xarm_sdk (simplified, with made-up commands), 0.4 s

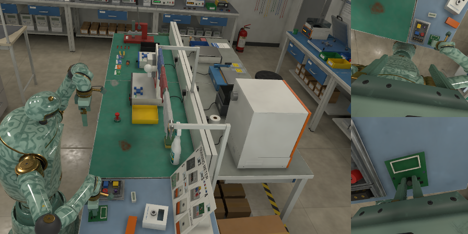R 379 -269 821, 0 1 -100, 3 -100 -1, 15. L 345 -48 1254, 0 0 -100, 0 -100 0, 110. Base. Camera 554 -1221 2107, 15 80 -58, 99 -12 9
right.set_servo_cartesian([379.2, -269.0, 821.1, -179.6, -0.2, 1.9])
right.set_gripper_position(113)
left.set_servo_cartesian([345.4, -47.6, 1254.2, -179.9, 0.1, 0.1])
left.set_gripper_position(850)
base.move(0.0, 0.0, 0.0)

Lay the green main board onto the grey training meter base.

right.set_servo_cartesian([389.7, -240.8, 871.6, -179.7, -0.1, 1.6])
right.set_gripper_position(70)
left.set_servo_cartesian([345.3, -47.6, 1254.3, -179.9, 0.0, 0.1])
base.move(0.0, -0.1, 0.0)
